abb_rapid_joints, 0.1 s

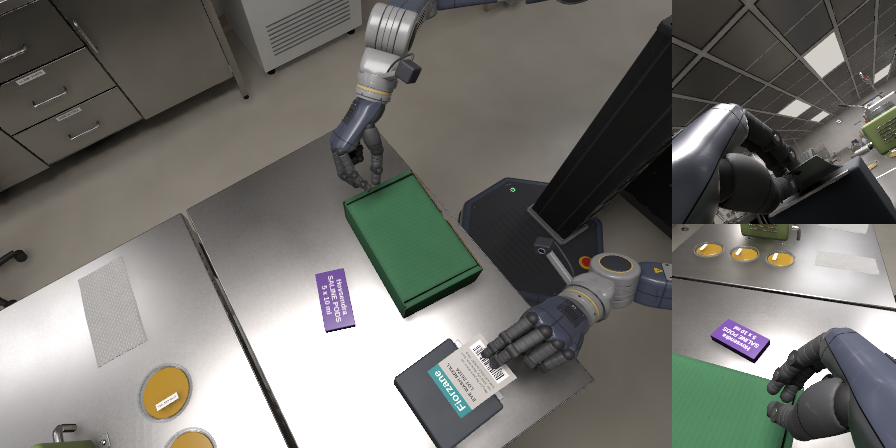R joints 37 80 -64 83 67 -70 60, 618 -100 1039, 1 53 -85, 99 -13 -7, 4, tips 15 37 125, 24 56 125, 6 56 125, -10 41 66, -21 40 59. L joints 62 70 -111 101 -53 -56 119, 622 238 1001, 91 3 -40, -40 -2 -91, 0, tips 15 -40 124, 24 -51 125, 7 -51 125, -10 -41 57, -22 -41 52. Torso joints 531. Base. Camera 808 222 1617, -15 -43 -89, -85 51 -11
T_ROB_R: MoveAbsJ [36.9,79.7,-64.0,83.2,67.5,-70.3,59.6], vmax, fine, tool0;
T_ROB_R: g_MoveTo 3.8;
T_ROB_R: Set_thumb [14.9,37.3,124.5];
T_ROB_R: Set_index [24.0,55.8,125.4];
T_ROB_R: Set_middle [6.5,56.3,125.1];
T_ROB_R: Set_ring [-9.6,40.5,65.8];
T_ROB_R: Set_little [-21.0,39.6,59.3];
T_ROB_L: MoveAbsJ [62.1,69.6,-111.2,101.4,-53.3,-55.9,119.4], vmax, fine, tool0;
T_ROB_L: g_MoveTo 0.0;
T_ROB_L: Set_thumb [15.3,-39.8,124.3];
T_ROB_L: Set_index [23.8,-51.1,125.1];
T_ROB_L: Set_middle [7.0,-50.8,125.5];
T_ROB_L: Set_ring [-9.6,-41.0,56.9];
T_ROB_L: Set_little [-21.6,-40.8,51.6];
Set_torso [530.6];
Set_base [0.0,0.0,0.0];

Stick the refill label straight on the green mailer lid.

T_ROB_R: MoveAbsJ [36.9,79.8,-63.9,83.0,67.6,-70.3,59.6], vmax, fine, tool0;
T_ROB_R: Set_thumb [14.9,37.6,123.8];
T_ROB_R: Set_index [23.5,55.3,124.9];
T_ROB_R: Set_middle [6.5,56.3,125.3];
T_ROB_R: Set_ring [-9.7,40.5,65.4];
T_ROB_R: Set_little [-21.7,39.6,59.4];
T_ROB_L: MoveAbsJ [62.8,72.1,-109.1,105.0,-48.9,-55.8,116.1], vmax, fine, tool0;
T_ROB_L: Set_thumb [16.3,-50.3,120.9];
T_ROB_L: Set_index [22.4,-46.8,123.5];
T_ROB_L: Set_middle [5.7,-45.4,123.0];
T_ROB_L: Set_ring [-10.6,-42.0,56.0];
T_ROB_L: Set_little [-21.4,-41.3,51.1];
Set_base [0.1,0.0,0.0];
